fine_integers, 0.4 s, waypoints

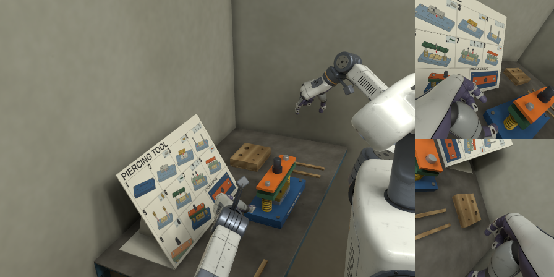R 229 -788 1025, 10 -37 -93, 96 27 -1, 48, tips 15 4 124, 15 90 126, 6 44 74, -10 40 66, -21 39 59. L 393 -317 930, -43 -75 -50, -87 50 0, 26, tips 15 -18 124, 15 -75 125, 6 -43 74, -10 -40 66, -21 -39 60. Base. Camera 218 643 1632, 24 -86 -45, -97 -24 -6
22852,-78791,102530,17027,22426,-3430,4764,1516,405,12441,1507,8966,12577,634,4372,7439,-977,3987,6605,-2120,3889,5945,39315,-31730,92977,10839,-18625,6257,2632,1512,-1792,12413,1510,-7518,12524,638,-4330,7388,-1001,-4006,6602,-2093,-3927,5954,0,0,0

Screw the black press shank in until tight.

done
